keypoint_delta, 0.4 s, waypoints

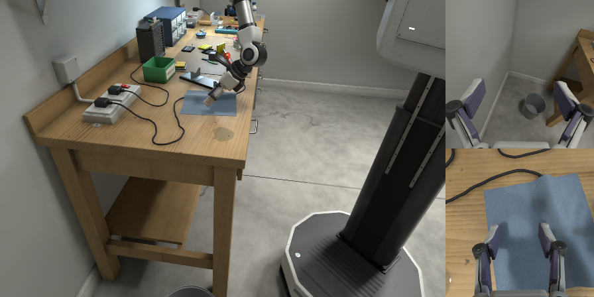R -32 462 927, -63 76 13, 20 0 98, 56. L 314 262 168, -95 32 -1, -6 -13 99, 96. Camera 1351, 2 59 80, 100 -3 0

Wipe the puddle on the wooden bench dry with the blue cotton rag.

R497521500500500500500500500 L500500500500500500500500500
